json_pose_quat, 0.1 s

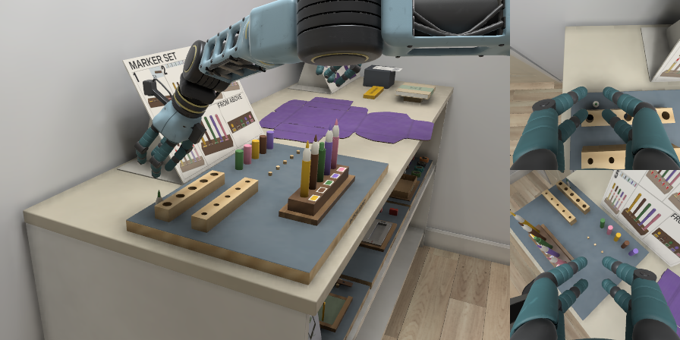R 499 -188 240, 36 41 -84, 74 -68 -1, 20, tips 19 -18 131, 19 18 131, -19 18 131, -19 -18 131. L 688 211 125, 54 -3 -84, -4 -100 0, 20, tips 19 18 131, 19 -18 131, -19 -18 131, -19 18 131. Base. Camera 151 905 456, 41 -84 -37, -89 -45 3
{"right": {"position": [0.499, -0.188, 0.240], "rotation": [0.118, -0.878, -0.385, -0.259], "gripper": 0.020, "thumb": [0.019, -0.018, 0.131], "index": [0.019, 0.018, 0.131], "middle": [-0.019, 0.018, 0.131], "ring": [-0.019, -0.018, 0.131]}, "left": {"position": [0.688, 0.211, 0.125], "rotation": [0.009, 0.960, -0.020, 0.279], "gripper": 0.020, "thumb": [0.019, 0.018, 0.131], "index": [0.019, -0.018, 0.131], "middle": [-0.019, -0.018, 0.131], "ring": [-0.019, 0.018, 0.131]}, "base": [0.000, 0.000, 0.000]}

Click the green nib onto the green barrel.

{"right": {"position": [0.516, -0.241, 0.248], "rotation": [0.113, -0.885, -0.370, -0.261], "gripper": 0.019}, "left": {"position": [0.703, 0.207, 0.100], "rotation": [0.001, 0.959, 0.000, 0.283]}}
